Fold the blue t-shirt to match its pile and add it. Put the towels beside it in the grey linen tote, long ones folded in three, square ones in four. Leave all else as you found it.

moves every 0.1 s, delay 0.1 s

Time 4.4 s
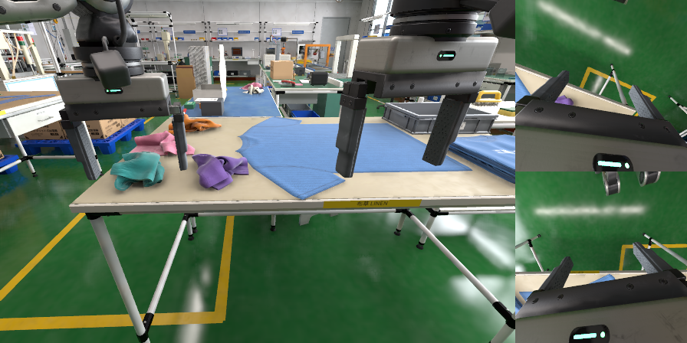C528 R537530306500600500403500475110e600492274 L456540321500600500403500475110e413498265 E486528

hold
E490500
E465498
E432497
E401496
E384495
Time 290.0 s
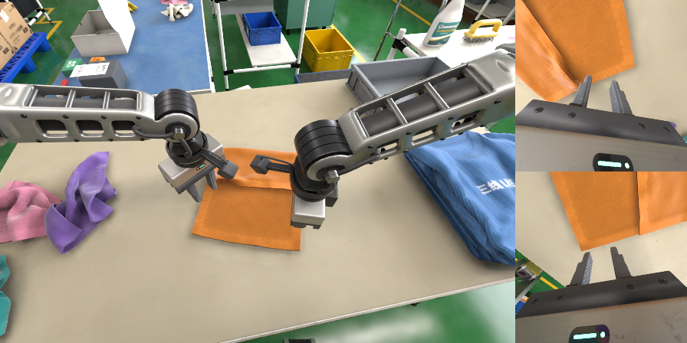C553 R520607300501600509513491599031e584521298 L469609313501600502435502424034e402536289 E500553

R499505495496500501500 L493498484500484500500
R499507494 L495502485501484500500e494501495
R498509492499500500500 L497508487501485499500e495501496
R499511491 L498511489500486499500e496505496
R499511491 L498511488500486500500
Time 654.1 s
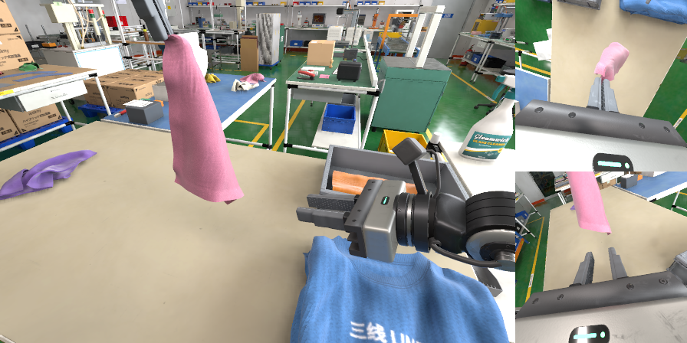C534 R517563314423535553557500582027e617539242 L466507338522596520470526408003e407499296 E520534

hold
hold
hold
hold
hold
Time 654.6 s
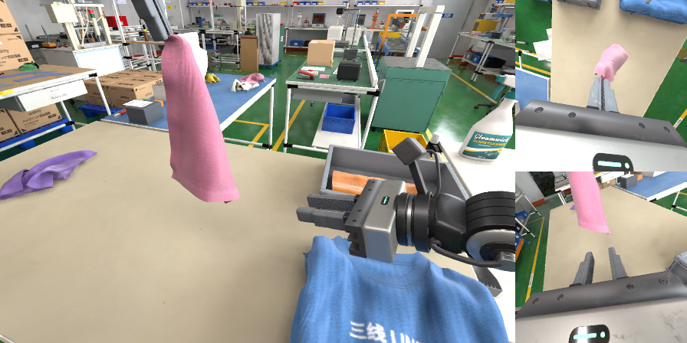C534 R517563314423535553557500582027e617539241 L466507338522596520470526408003e407499296 E520534

hold
hold
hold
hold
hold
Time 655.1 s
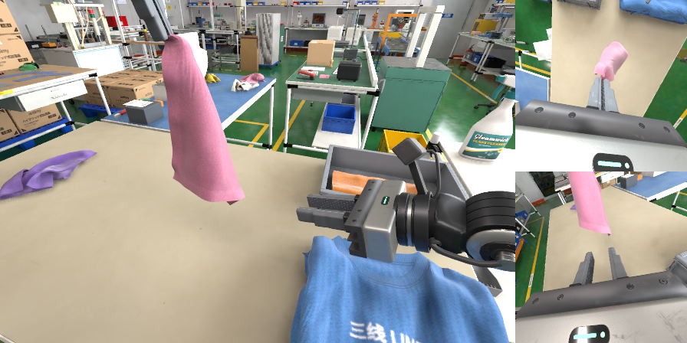C534 R517563314423535553557500582027e617539241 L466507338522596520470526408003e407499296 E520534

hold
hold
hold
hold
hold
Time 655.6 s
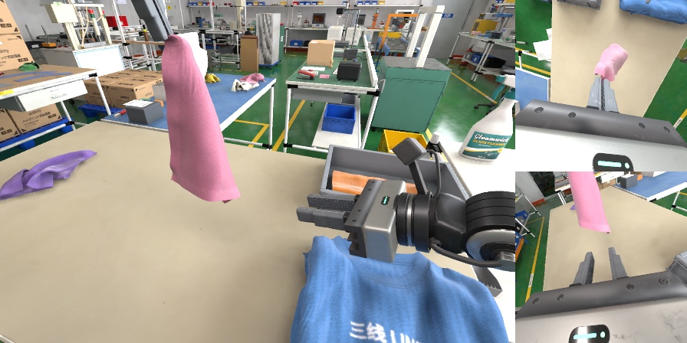C534 R517563314423535553557500582027e617539241 L466507338522596520470526408003e407499296 E520534

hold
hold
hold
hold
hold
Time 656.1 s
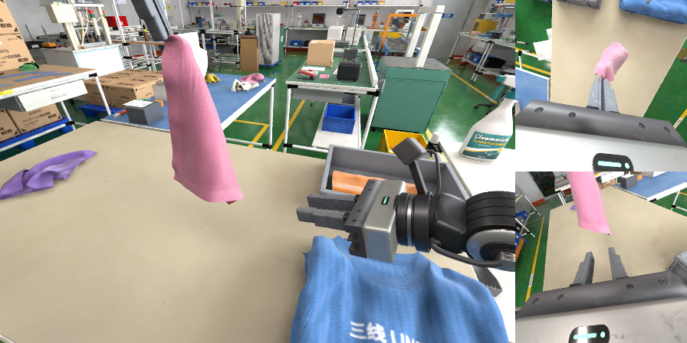C534 R517563314423535553557500582027e617539241 L466507338522596520470526408003e407499296 E520534

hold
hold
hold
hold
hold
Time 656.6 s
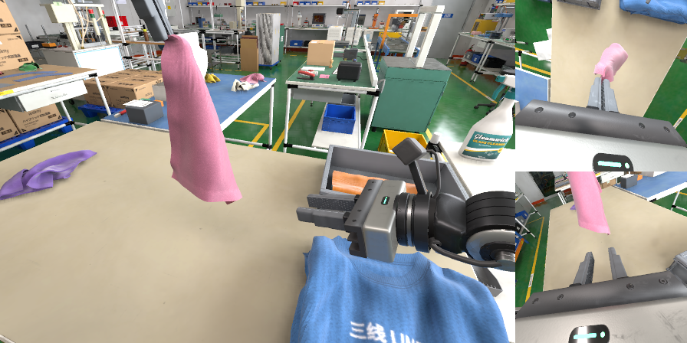C534 R517563314423535553557500582027e617539241 L466507338522596520470526408003e407499296 E520534

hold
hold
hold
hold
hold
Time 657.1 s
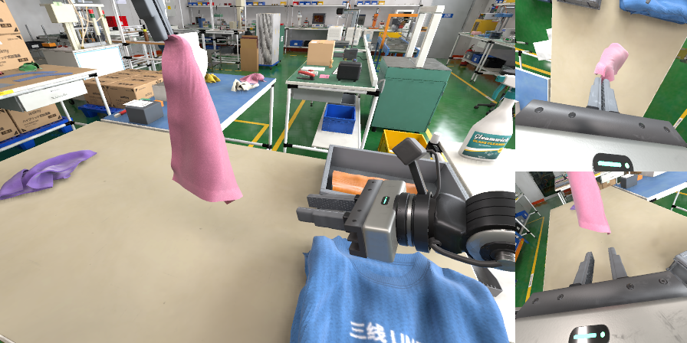C534 R517563314423535553557500582027e617539241 L466507338522596520470526408003e407499296 E520534

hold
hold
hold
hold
L500500500500499499500
L500500500499497499500
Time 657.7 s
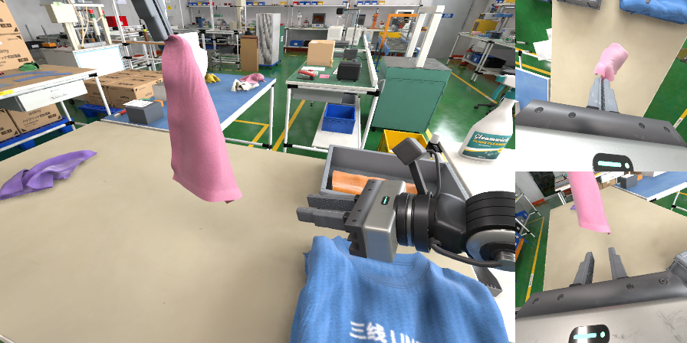C534 R517563314423535553557500582027e617539241 L466507338522596520470526408003e407499296 E520534

L500500500499496499500
L501500500499495499500
L501499500499494498500
L501499499498492498500
L501499499497491498500
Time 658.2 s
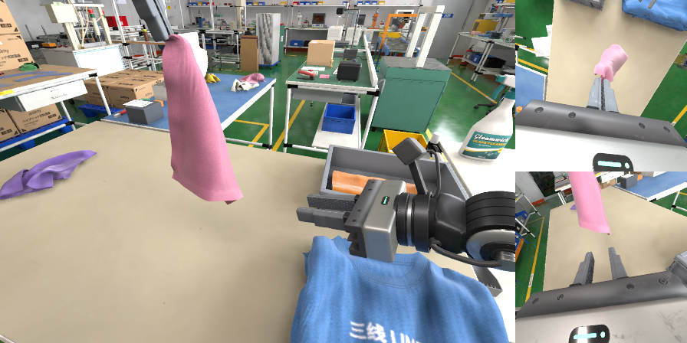C534 R517563314423535553557500582027e617539241 L467507338523595520479525406003e407499296 E520534

L501499500497490497500
L501499500497489497500
L501499499497487497500
L501499499496486497500
L502499499496485496500
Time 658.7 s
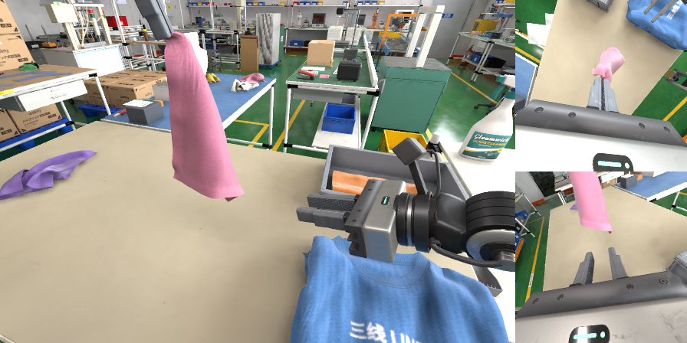C534 R517563314423535553557500582027e617539241 L467507338523595519500520402003e407498296 E520534

L502499500496484496500
L501499499495483496500
L502499499495482495500
L502499499495482495500
L502499499495482496500
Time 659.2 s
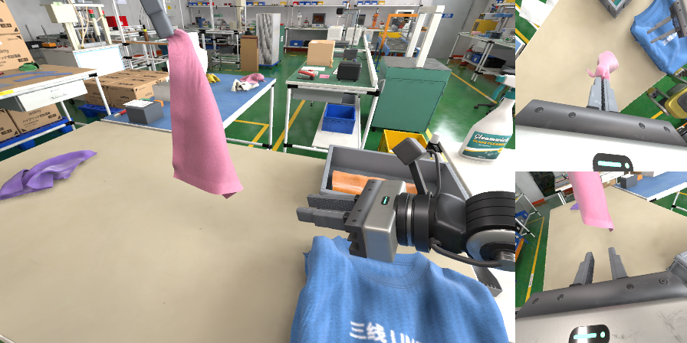C534 R517563314423535553557500582027e617539241 L468506338525595518531510405003e407498295 E520534

L502499499494482496500e501495497
L502499499494482496500
L501498500495482496500
L501499500495482496500
L502499499494482496500
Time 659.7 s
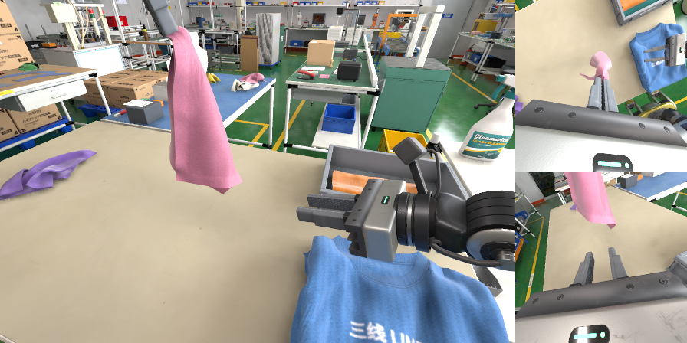C534 R517563314423535553557500582027e617539241 L469505337526595517560498420003e408496294 E520534

L502499499494482496500
L502498499494482496500
L502498499494482496500
L502499499494482496500
L502499500494482496500
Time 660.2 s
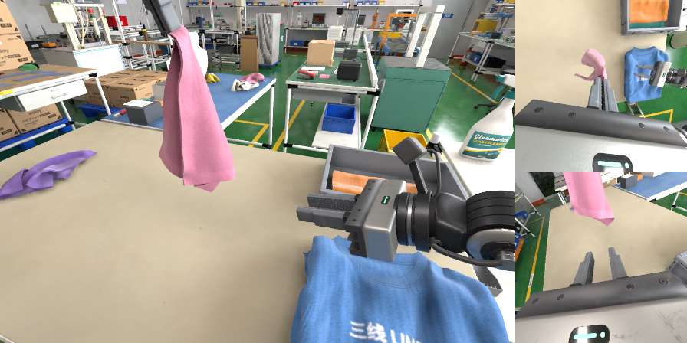C534 R517563314423535553557500582027e617539241 L470505337528595515582485445003e408495294 E520534

L501499500494482496500
L502499499494482497500
L502499499494483497500e500495497
L502499499494483497500
L501498499494482496500
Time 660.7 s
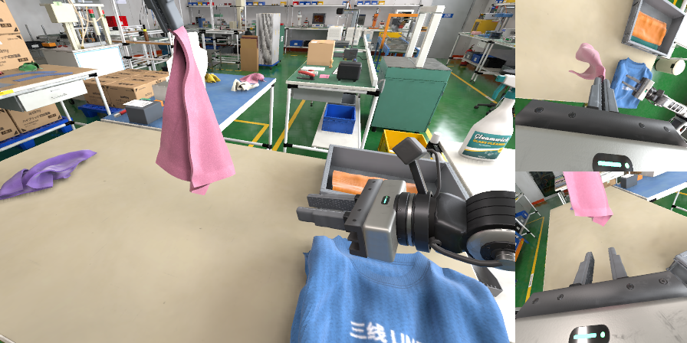C534 R517563314423535553557500582027e617539241 L471504336529595514594475476003e408494293 E520534

L502499499494482496500
L502499499493482497500
L502499499493482497500
L502499500493482497500
L501499500494482497500
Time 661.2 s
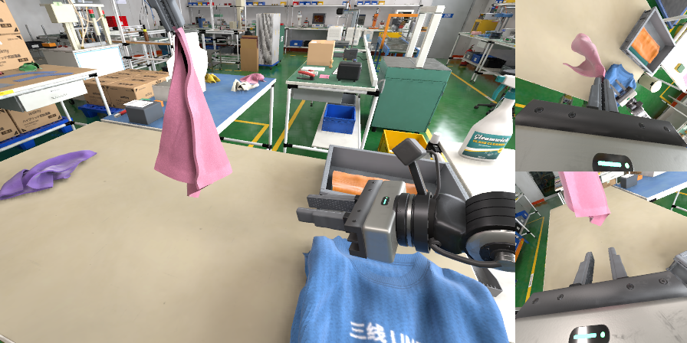C534 R517563314423535553557500582027e617539241 L472504336530594513594468512003e409493293 E520534

L501499499494482497500
L502498498493483497500
L502498499493483497500
L502499500493482497500
L502499500493482497500e501495496
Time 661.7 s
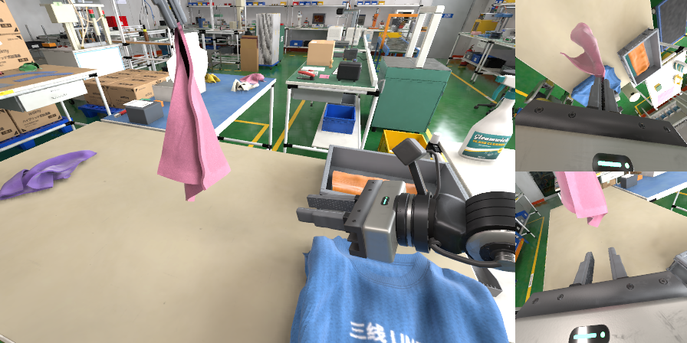C534 R517563314423535553557500582027e617539241 L473503336532594511583467545003e409492292 E520534

L502499499493483498500
L502499499494485498500
L501499499495486498500
L500499500495487498500
L501499499495488499500
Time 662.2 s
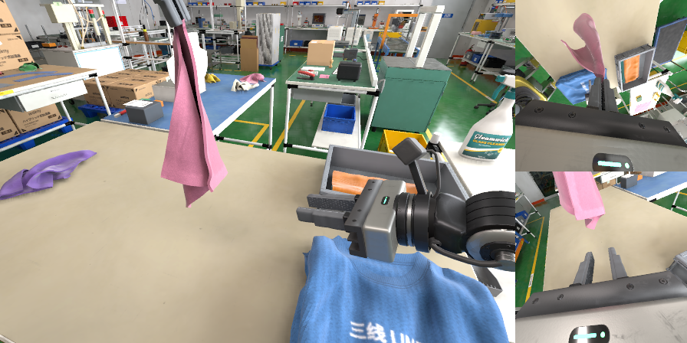C535 R517563314423535553557500582027e617539241 L474503335533594510565470570003e410490291 E520534

L501499500496490499500
L501499500496491499500
L501500499497492499500
L501500499497493499500
L501499500498494499500
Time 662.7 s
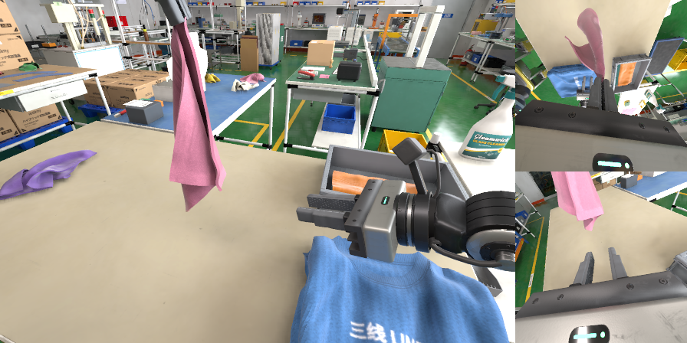C535 R517563314423535553557500582027e617539241 L474502335533594509552475582003e410490291 E520534

L500499500498496499500
L500500500499497500500
L500500500499498500500
hold
hold
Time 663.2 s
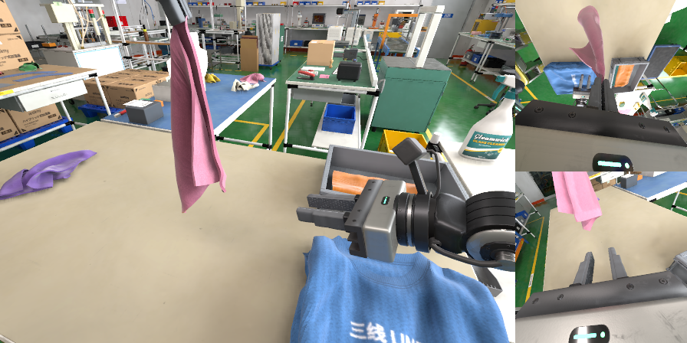C534 R517563314423535553557500582027e617539241 L474502335533594508546476585003e410489291 E520534

hold
hold
hold
hold
hold
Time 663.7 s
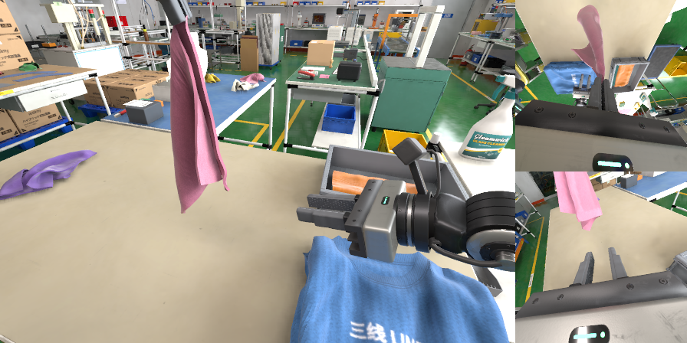C534 R517563314423535553557500582027e617539241 L474502335533594508546476585003e410489291 E520534

hold
hold
hold
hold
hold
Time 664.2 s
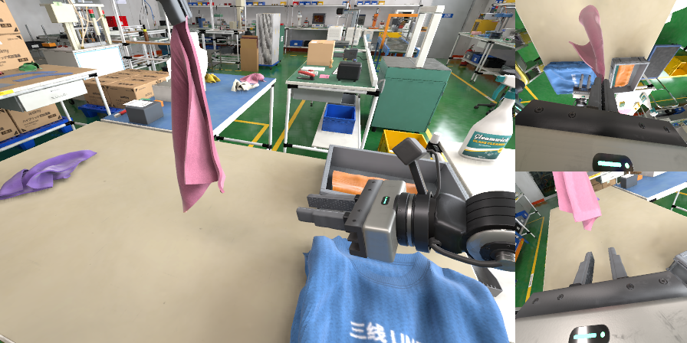C534 R517563314423535553557500582027e617539241 L474502335533594508546476585003e410489291 E520534

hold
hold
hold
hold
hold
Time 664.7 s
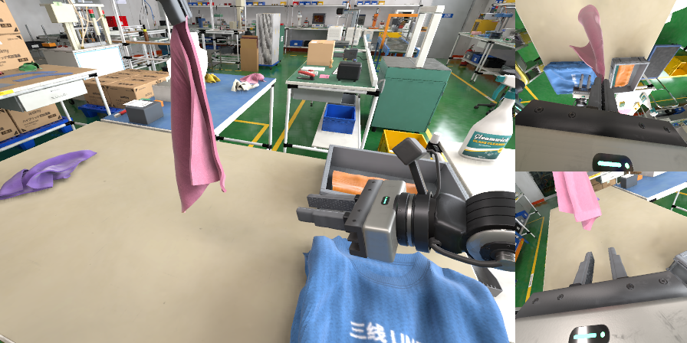C534 R517563314423535553557500582027e617539241 L474502335533594508546476585003e410489291 E520534

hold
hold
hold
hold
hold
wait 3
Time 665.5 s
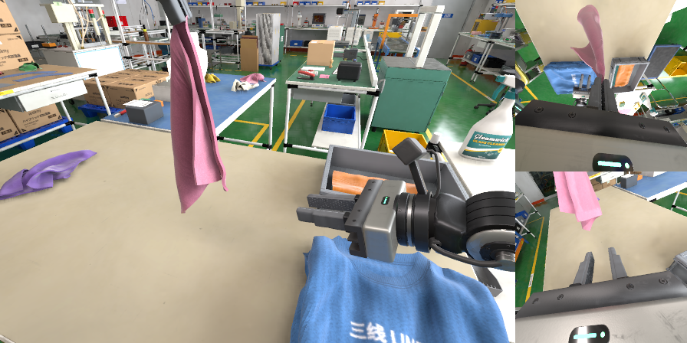C534 R517563314423535553557500582027e617539241 L474502335533594508546476585003e410489291 E520534

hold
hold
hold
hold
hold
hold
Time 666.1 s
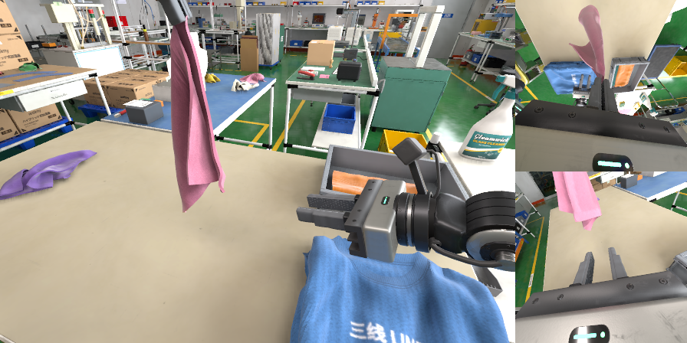C534 R517563314423535553557500582027e617539241 L474502335533594508546476585003e410489291 E520534

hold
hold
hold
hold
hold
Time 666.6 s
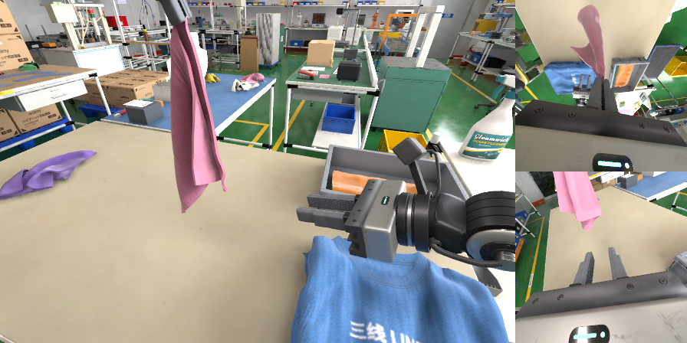C534 R517563314423535553557500582027e617539241 L474502335533594508546476585003e410489291 E520534

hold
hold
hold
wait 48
R499500499
R493499498499504499500
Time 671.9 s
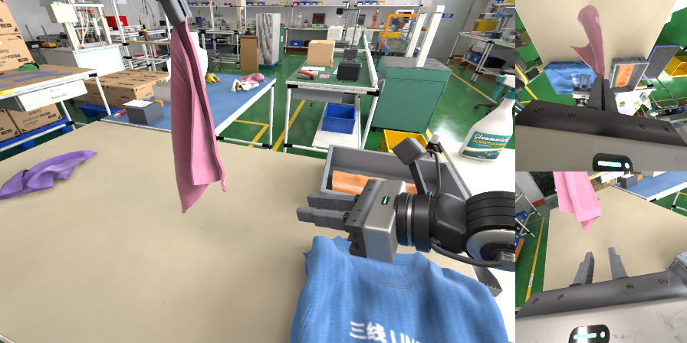C534 R517563314423535553557500582027e617539241 L474502335533594508546476585003e410489291 E520534

R487497498499509498500
R484494499499513499500
R483492499499516499500
R482492499499517499497
R482491499499517500500
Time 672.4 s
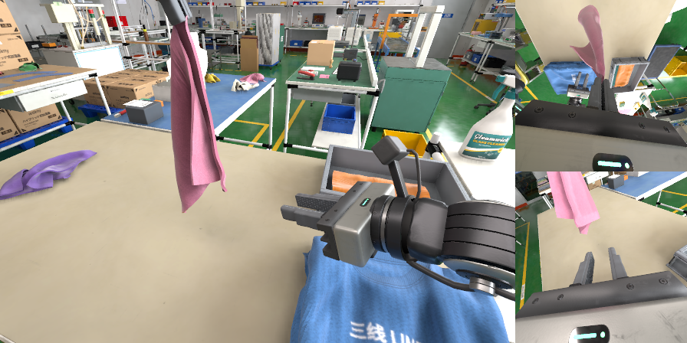C534 R510561313436539567572500569027e609552250 L474502335533594508546476585003e410489291 E520534

R482492499499516500500
R482492499498516499500
R482493499498516499500
R482493499499516499500
R481494498498516498497
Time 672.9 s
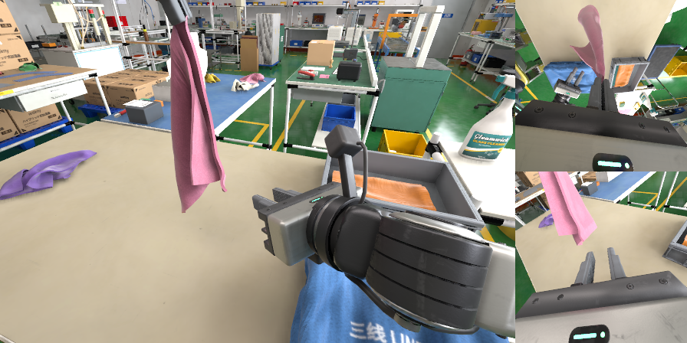C534 R500557312459541581589502545024e589556266 L474502335533594508546476585003e410489291 E520534

R481493498498516498500e452486528
R482494500499515499500e457480523
R484499505500512499500e467477517
R486502509500511500500e473476513
R486503511500510500500e474477510
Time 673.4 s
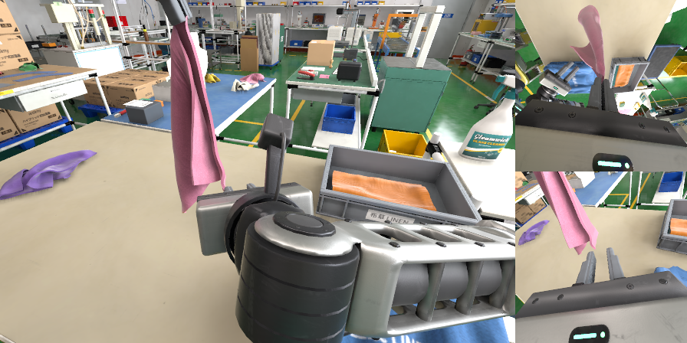C534 R491554313481543588598500520021e569546277 L474502335533594508546476585003e411489291 E520534

R488502508500508500500e477486506
Re490492503
hold
hold
hold
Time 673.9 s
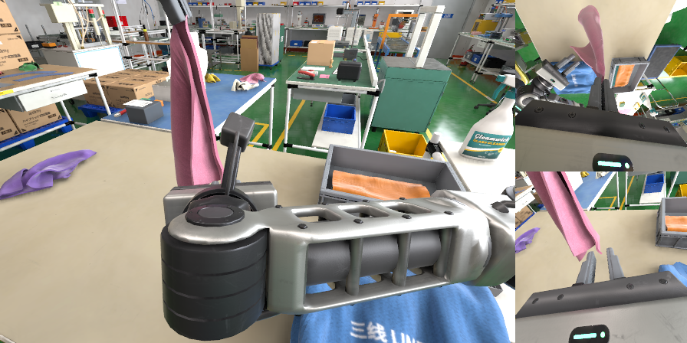C535 R487555316490543590599501511021e563541279 L474502335533594508546476585003e411489291 E520534

hold
hold
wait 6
R498505506506502501497e498493501
R496510512512503501500e492480502
R496510515510502501500e493474502
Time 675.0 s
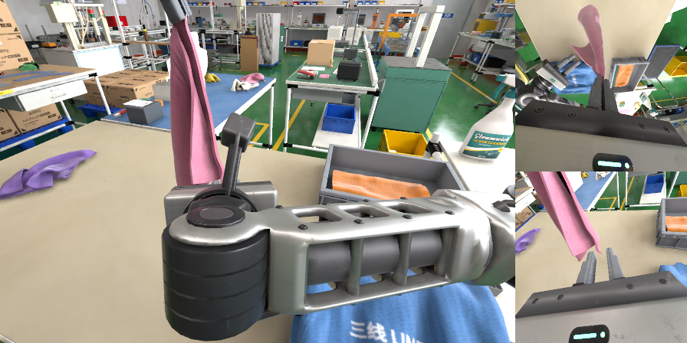C534 R486556317491538592600501509018e562538279 L474502335533594508546476585003e410489291 E520534

R498507516e497478500
R499506516500500500500e498482500
R499505515e498486500
R499503509e499491500
R500501503e500496500
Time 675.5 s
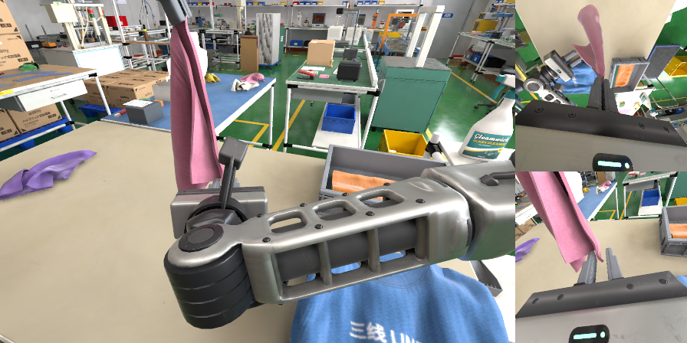C535 R485561326492532594600500508018e560530279 L474502335533594508546476585003e410489291 E520534

Re501499500
hold
hold
L500500500
hold
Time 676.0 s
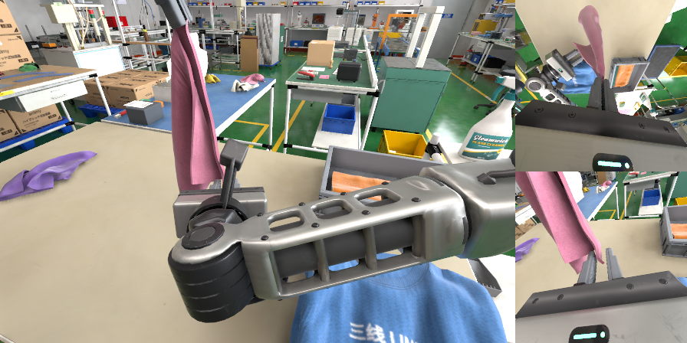C534 R485561326492532594600500508018e560530279 L474503335533594508546476585003e410490291 E520534

hold
hold
hold
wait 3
R500500500500500500492
hold
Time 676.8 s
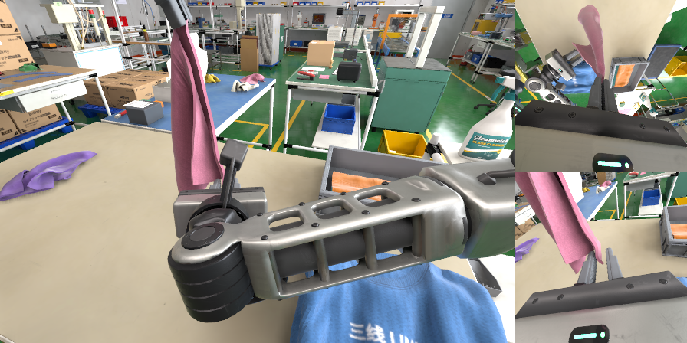C534 R485561326492532594600500508018e560530280 L474503335533594508546476585003e410490291 E520534

hold
hold
hold
hold
hold
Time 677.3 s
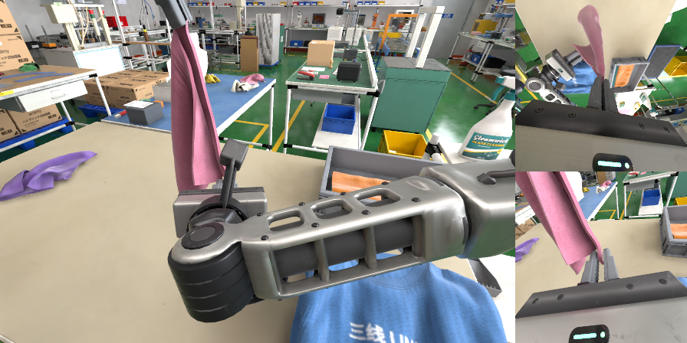C534 R485561326492532594600500508010e560530280 L474503335533594508546476585003e410490291 E520534

hold
hold
hold
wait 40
R500500500500500500495
R500500500500500500495
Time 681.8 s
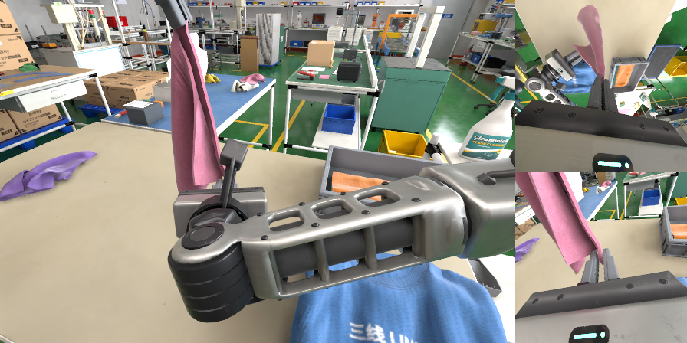C534 R485561326492532594600500508010e560530279 L474503335533594508546476585003e410490291 E520534

hold
hold
hold
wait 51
R502498498497496499500 L495502500499499499500
R505497495494492499500 L491505500498498498500
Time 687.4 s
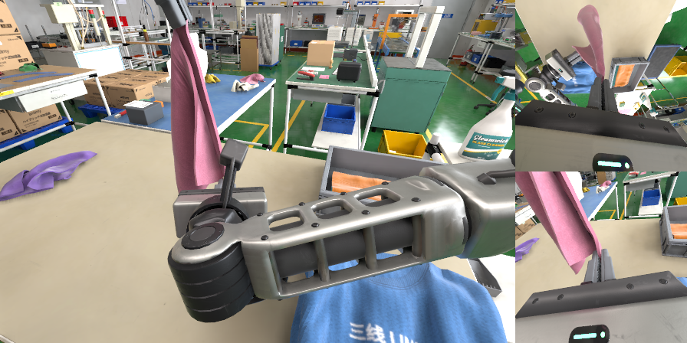C534 R485561326491533594600500509003e562529279 L474503335533594508546476585003e409490291 E520534

R506497493493490498500 L489506500498498497500
R506497493493489498500 L490506500498498497500
R506496494492489498500 L489506500497498497500
R506496494492490498500 L489506500497499497500
R506497493493490498500 L489505500498499498500
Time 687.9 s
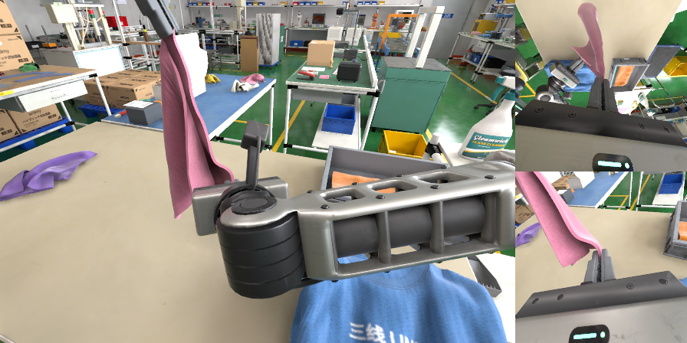C534 R489559322476545586596499527003e575525276 L469506335538592505542478588003e404495290 E520534

R506497493493490498500 L489506500498498498500
R505497493492490497500 L490507498497498498500
R504497493492491496500 L491509497497499498500
R504498492492491495500 L491510496497499498500
R505499492492491494500 L492511496497498498500
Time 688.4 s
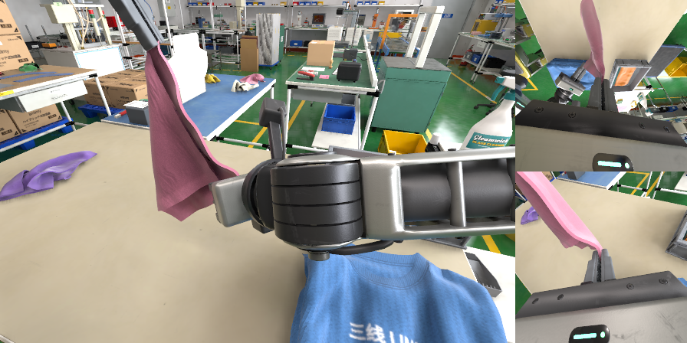C534 R491558318465558574590499544003e583521272 L463510334542591502540480589003e399500288 E520534

R505498492493491494500e508486492 L491510496497498498500
R504498492493491494500 L491510496497499499500
R504498492492491494500 L491510496497499499500
R504497492492491494500 L492510496497499498500
R504498492492491495500 L491511496497499498500
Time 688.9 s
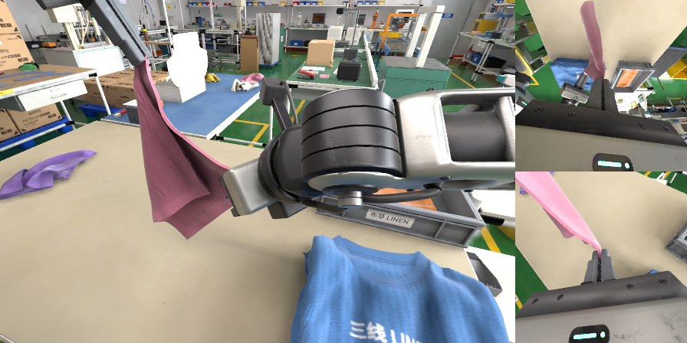C534 R494556314461571558581497558003e586514269 L459515332545590498537483591003e394505287 E520534

R504498492492490495500 L491511496497499498500
R505498492492490494500 L491510496497498499500
R505498491493491494500 L492510496497498499500
R503496490493491493500 L491512493496499499500
R502494488493490492500 L490514489495500499500
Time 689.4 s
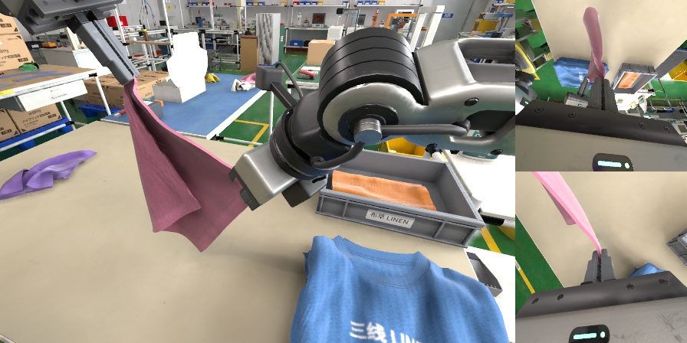C534 R496554309460582541570498572003e587512268 L454520330547588495534487593003e389511284 E520534

R501492487493490491500 L489514488495499499500
R501492487493490491500 L489514487495499500500
R501492487493490491500 L489515487495500500500
R501492487494490491500 L489515488495500500500
R502492487494490492500 L489514488494499499500
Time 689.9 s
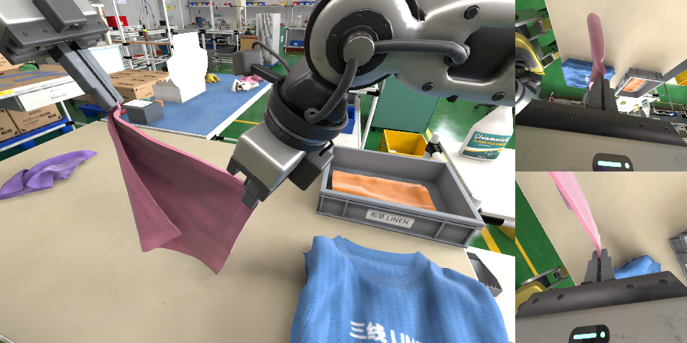C534 R497550303469592523555498584003e582508269 L449528323549586487534495594003e384519280 E520534

R501492487493490492500 L490514487495499500500
R499493486494492492500 L491512485496500500500
R496494485495493492500 L490510484
R496495484495494493500 L490509483499501501500
R496495484495494493500 L490509483499501501500
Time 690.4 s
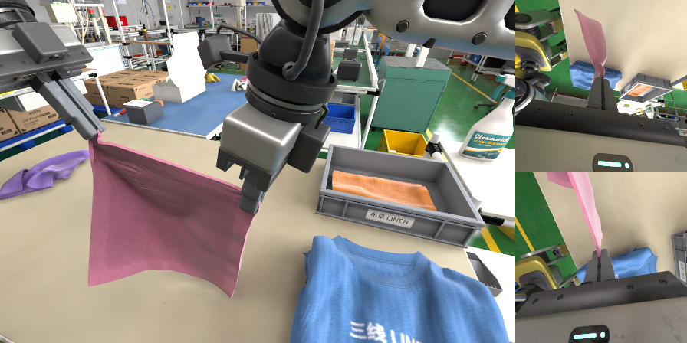C534 R496546295480598509541500591003e575504270 L443535315549585482533500594003e380527275 E520534

R496495484495494493500 L491509483498501501500
R496495485495494494500 L491509483
R496497488496496496500 L493506486
R497499490 L495502490499501501500
R498500492499500500500 L496499492498501501500
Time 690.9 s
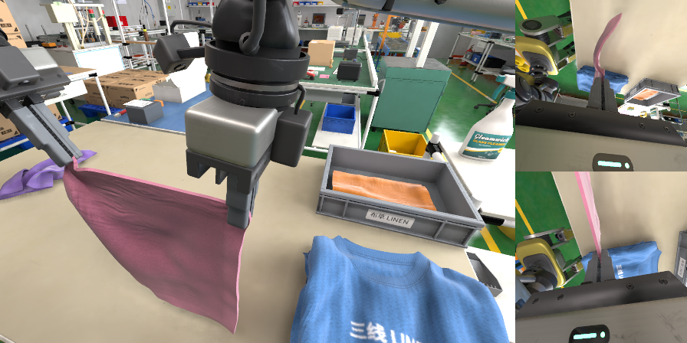C534 R494544288489599500533504594003e569502271 L439539307549585480534502594003e378534270 E520534

R498500492 L497499493
R499500495499500500500 L498500495
hold
hold
L499499501
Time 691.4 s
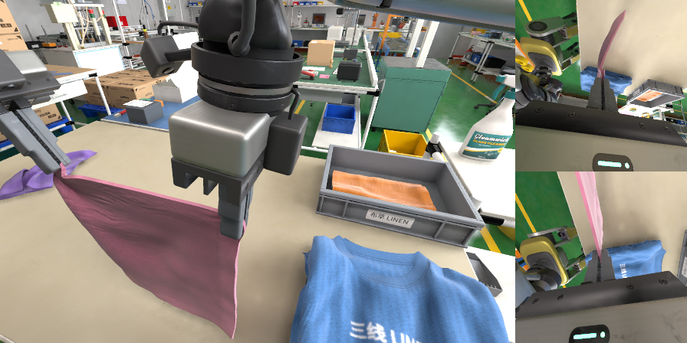C534 R493544285489599499532505594003e569501271 L439539304548585478535504594003e378535269 E520534

hold
hold
hold
hold
hold
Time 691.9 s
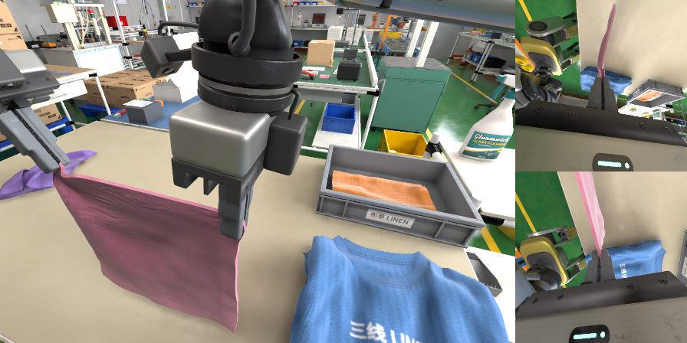C534 R493544285489599499532505594003e569501271 L438539304548585478535504594003e378535269 E520534

hold
hold
hold
hold
hold
